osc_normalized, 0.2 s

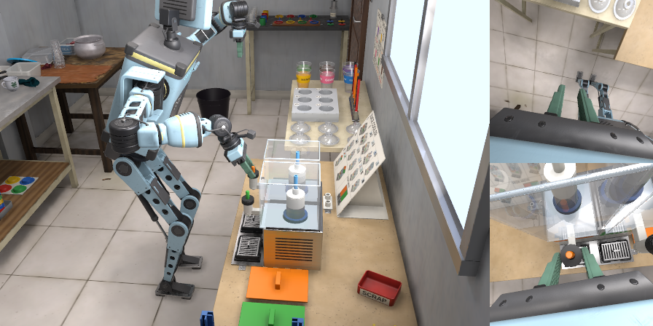R 475 -460 235, 50 4 -86, 8 -100 0, 39. L 333 318 419, 0 0 -100, 0 -100 0, 25. Base. Camera 666 -1913 1109, -13 86 -50, 99 13 -3

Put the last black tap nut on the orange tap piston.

[0.002, 0.004, 0.000, 0.001, 0.003, -0.444, 0.47, 0.000, 0.000, 0.000, 0.000, 0.000, 0.000, 0.54, 0.000, 0.000, 0.000]
